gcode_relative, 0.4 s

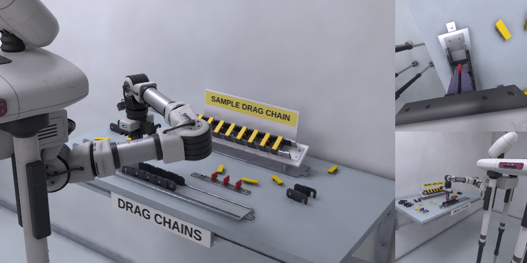R 629 166 932, 0 1 -100, 98 20 0, 4. Base. Camera -379 -1183 1674, 64 68 -37, 74 -67 4

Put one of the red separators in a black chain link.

G91 G1 X-1.7 Y-2.5 Z-33.2 A0.4 B0.4 C0.0 S0.2
